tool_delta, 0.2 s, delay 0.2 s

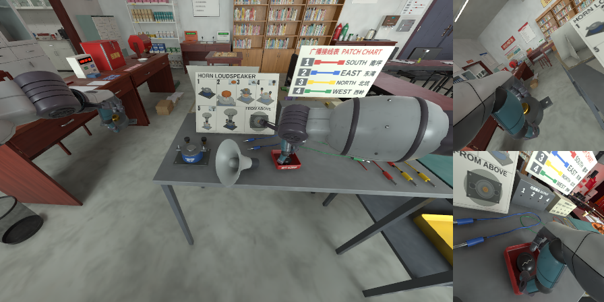R 255 445 469, 0 100 0, 69 0 73, 36, tips 23 19 143, 23 96 143, 9 54 84. L -435 304 535, -11 93 34, 17 36 -92, 68, tips 22 -14 153, 30 -101 155, 6 -102 155. Base. Camera 1272, 0 66 75, 100 0 0

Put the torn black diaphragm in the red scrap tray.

R500500487500500500501t500500499i500500500m500499508 L500500500500500500485t502478498i499515499m501508499 B500500500
